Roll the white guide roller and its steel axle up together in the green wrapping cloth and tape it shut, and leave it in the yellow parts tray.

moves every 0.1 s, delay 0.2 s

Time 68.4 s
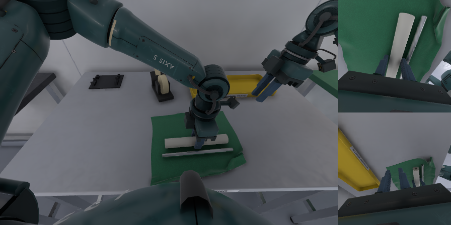C546 R571572335477597500501500400022e623527272 L523593313500600500509500400035e456505314 E508545

R479517441501496489500 L467488465e474477488
R479518439500496489500 L460496458
R479520444500497490500 L459502455500499500500
R479525454500498492500 L459507455
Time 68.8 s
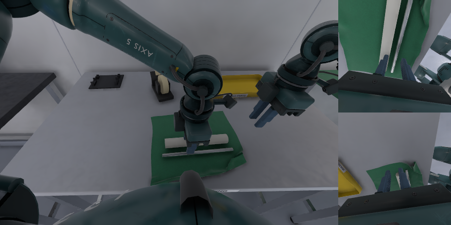C546 R562579312492600500507500400022e626527267 L511587300500600500509500400035e446495309 E508545

R481528467499498495500 L467513465
R485527482 L482521481
R490520492 L494521493
hold
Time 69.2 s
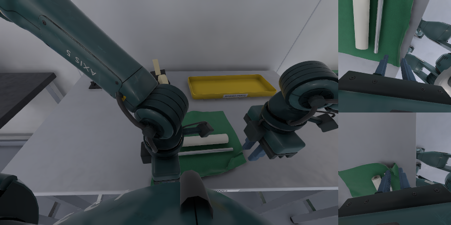C546 R555589297501600500509500400022e624530271 L498592285501600500510500401035e441492307 E508545

R499502499 L500502500
L500500500
hold
R500502501500500500504 L500502499500500500495
R500507501 L500504498
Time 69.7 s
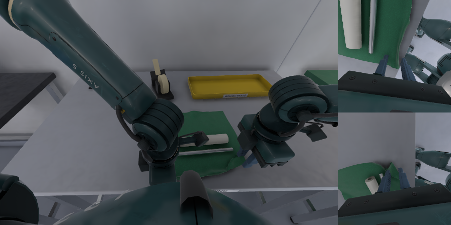C546 R553592296500600499509499400022e624531272 L497595285500600500510500401035e443493308 E508545

R501511501501500501500 L500506499
R500512501 L500507500501501500500
R500512500 L500507500
R500511501 L500506500500500500500
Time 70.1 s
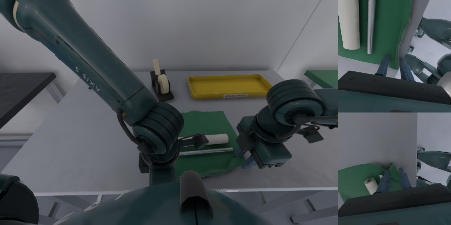C546 R553595296500600500509500400026e624533272 L497597284500600500510500400030e445494308 E508545

R500509500 L500505500
R500506500 L500506500
R500505500499500500500 L500505500
R500504500 L500503500
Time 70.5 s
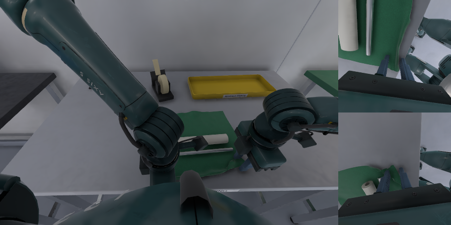C546 R553599297500600501509501400026e624534272 L498598285500600501510501400030e446494309 E508545

hold
hold
R501504499499500500474 L500503499499500500470
R501504498 L500503498
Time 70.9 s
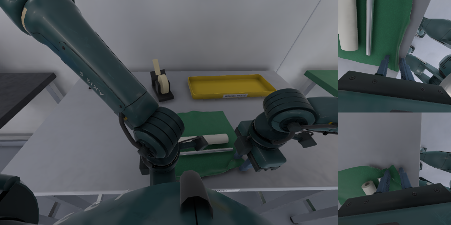C546 R553598297500600501509501400026e624534272 L498598285500600501510501400030e446494309 E508545

hold
R500504496 L500503497
R500504496 L500503497
L500503497
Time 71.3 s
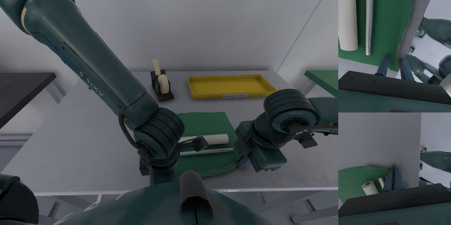C546 R553598296500600501509501400002e624534272 L498598284500600501510501400030e446494309 E508545

R501504496 L500503497
R501504496 L500503497
L499503497
hold
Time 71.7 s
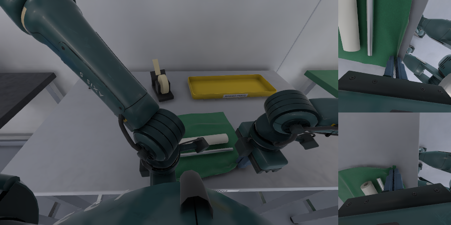C546 R554598296500600501509501400002e624534272 L498598283501600501510501400002e447494308 E508545

hold
hold
R501500496498500500500 L499501499
R501496493496499500500 L499499499498500501500
R502495490495499500500 L499497499
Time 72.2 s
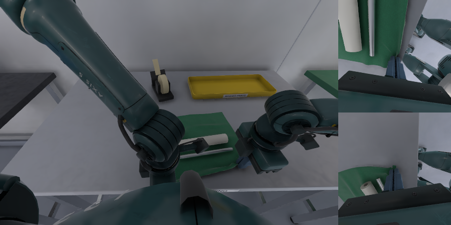C546 R554598295500600501509501400002e624534271 L498598283501600501510501400002e446494308 E508545

R502496487494500499500 L500495499498501500500
R502497486493500499500 L500495499497501500500
R502498487494500499500 L500496499497500500500
R502500492496500499500 L500498500498500500500
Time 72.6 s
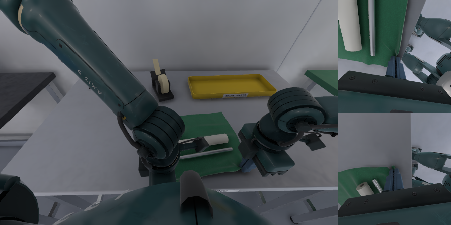C546 R554596291500600493510493401002e625533271 L498596282500600498509498400002e444495309 E508545

L500499500
hold
hold
hold
